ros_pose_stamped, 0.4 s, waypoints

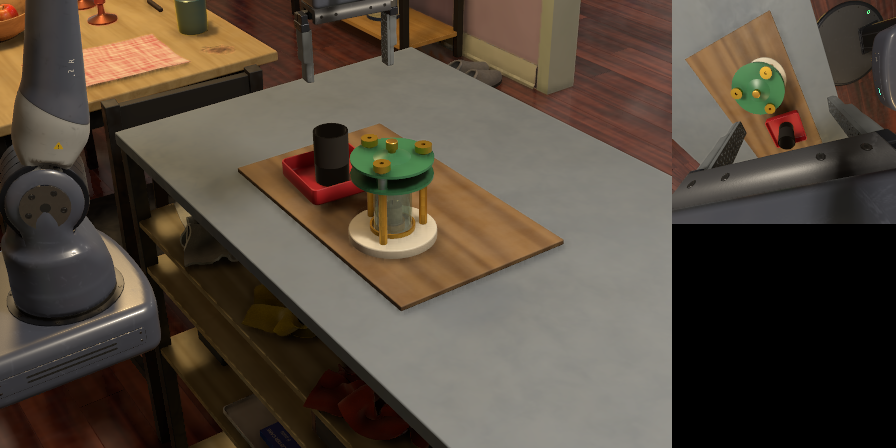R 476 -117 301, 0 -1 -100, -99 14 0, 110. Base. Camera -214 -1224 842, 44 73 -52, 85 -53 -4
pose: {position: {x: 0.4756, y: -0.1166, z: 0.3013}, orientation: {x: 0.657, y: -0.754, z: 0.002, w: 0.002}}
gripper: {position: 0.1098}
base: {forward: 0.0000, left: 0.0000, turn_left: 0.000}

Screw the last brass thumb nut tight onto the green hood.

finished: true
